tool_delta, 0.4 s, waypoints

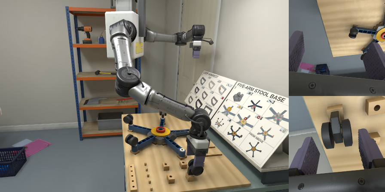R 213 461 637, -4 100 0, -15 0 99, 63. L 367 94 1303, 0 100 0, -20 0 -98, 94. Base. Camera 1406, 0 29 96, 100 -1 0

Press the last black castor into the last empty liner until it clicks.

R500500568500500500501 L500500500 B500500500
